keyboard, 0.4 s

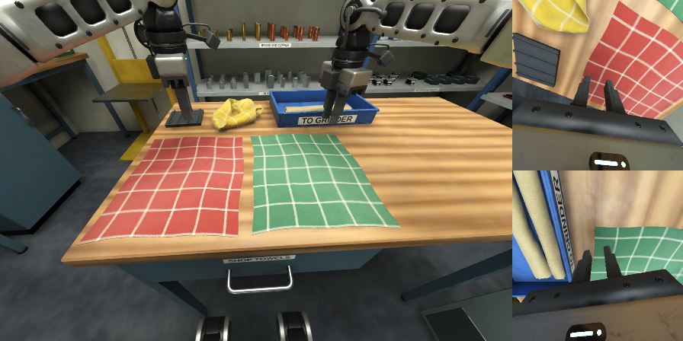R 201 209 438, 0 100 0, 30 0 -95, 24. L -166 175 399, -3 100 4, 27 5 -96, 26. Base. Head -3 43. Camera 1120, 0 68 73, 100 0 0

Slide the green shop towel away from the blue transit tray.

R> d9 f7 s5 e7 L> d81 f18 w8 k1 e6 l1
